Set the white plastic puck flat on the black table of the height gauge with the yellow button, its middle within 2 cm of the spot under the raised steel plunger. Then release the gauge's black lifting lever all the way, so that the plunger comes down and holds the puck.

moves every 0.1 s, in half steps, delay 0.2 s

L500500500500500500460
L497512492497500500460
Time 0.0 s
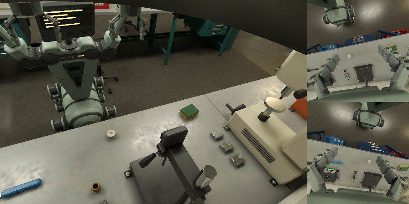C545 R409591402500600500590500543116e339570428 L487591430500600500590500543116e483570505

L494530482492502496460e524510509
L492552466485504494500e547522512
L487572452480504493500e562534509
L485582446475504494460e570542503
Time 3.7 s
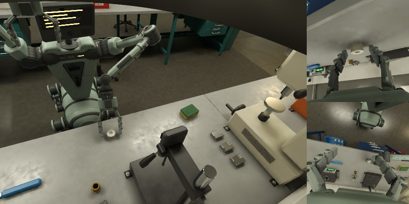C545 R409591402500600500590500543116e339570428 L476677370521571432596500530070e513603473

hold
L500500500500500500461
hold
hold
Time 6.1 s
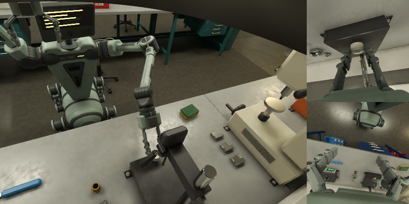C545 R409591402500600500590500543116e339570428 L527660337529571436591500541038e512612462

hold
hold
L504502489
L511504472
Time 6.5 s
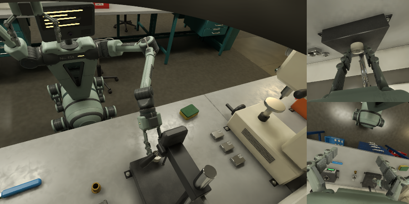C545 R409591402500600500590500543116e339570428 L527660337530571436591500542038e511613461

L518508457
L520512450
L517518460
L509522476
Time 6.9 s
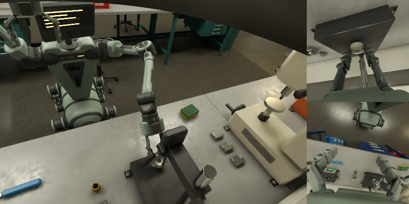C545 R409591402500600500590500543116e339570428 L530661330529571436591500542038e509616456

L504518489
hold
hold
L501506502502500499524
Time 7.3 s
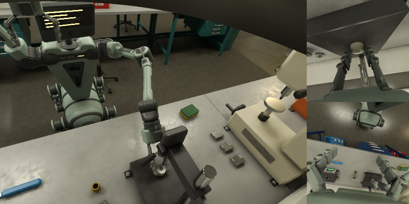C545 R409591402500600500590500543116e339570428 L532664325530570435591500542038e506621449

hold
L502506499501500502500
hold
L500502500
hold
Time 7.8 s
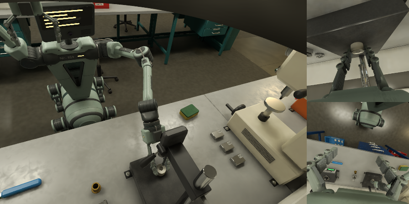C545 R409591402500600500590500543116e339570428 L532665325530571436591500542040e506621449

hold
L497492510498500497500
L489476528492500496500
L475454544485500494500
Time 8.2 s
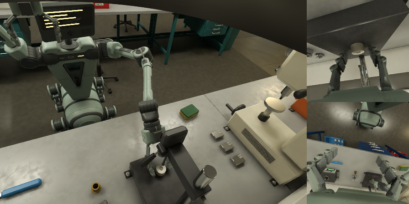C545 R409591402500600500590500543116e339570428 L532665325529571436591500542062e506622449

L460440550478502491500e531446574
L444438519474504489500e517466550
L435442474470504487500e492484503
L433448441470504487500
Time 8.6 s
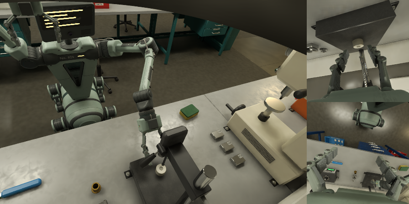C545 R409591402500600500590500543116e339570428 L526656334533561428591500542062e512612462

L431452429472506489500
L448456424476504491500
L473460420481502492500
L481458434488502494500
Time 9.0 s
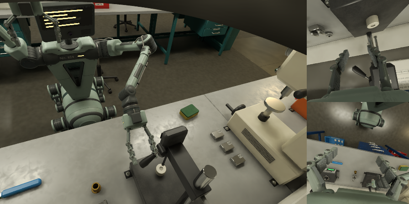C545 R409591402500600500590500543116e339570428 L512644323535541416592500538062e507610458

L474450459
L472444479
L475442486
L486440491
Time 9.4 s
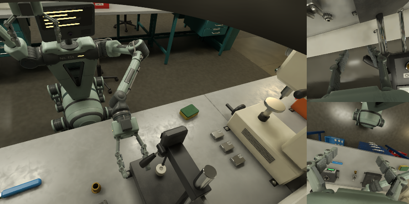C545 R409591402500600500590500543116e339570428 L506634309536531412593499537062e498612447

L493448498
L497466500
hold
hold
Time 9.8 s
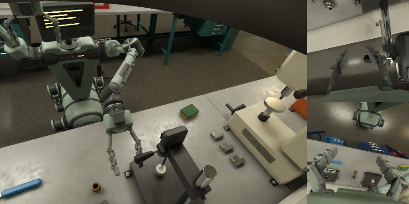C545 R409591402500600500590500543116e339570428 L501623307535531412593500537061e492609445

hold
L502494499
hold
L497504510
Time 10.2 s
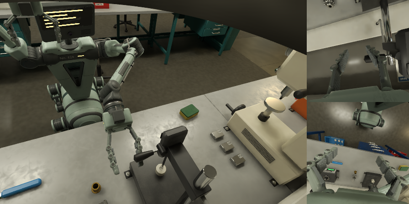C545 R409591402500600500590500543116e339570428 L501622307536531412593500538061e492609445

L492516526
L481522552e530472543
L471516574e535462559
L467508585
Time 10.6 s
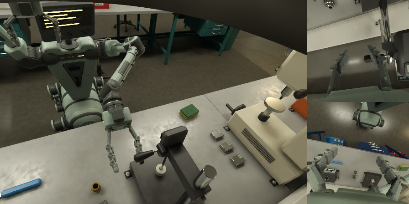C545 R409591402500600500590500543116e338570428 L500624311536531412593500537062e496605450

L468506584501500502500
L475506566
L482504546
L488504524
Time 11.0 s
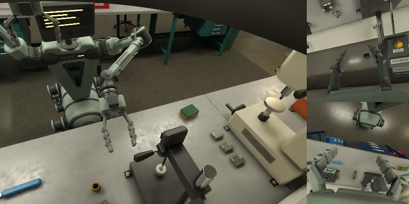C545 R409591402500600500590500543116e338570428 L493625327535530411593500537062e502600461

hold
L500502500
hold
hold
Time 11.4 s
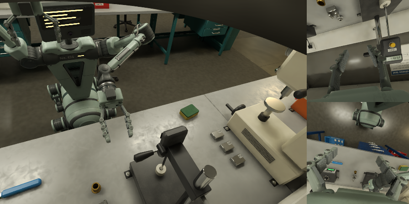C545 R409591402500600500590500543116e339570428 L491626334535531412593500537062e504598465

hold
hold
hold
hold
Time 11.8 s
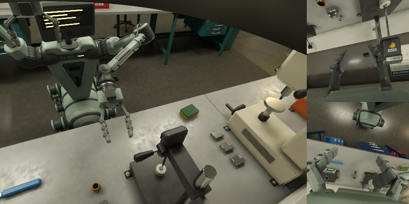C545 R409591402500600500590500543116e339570428 L491626334535531412593500537062e504598465

hold
hold
hold
hold
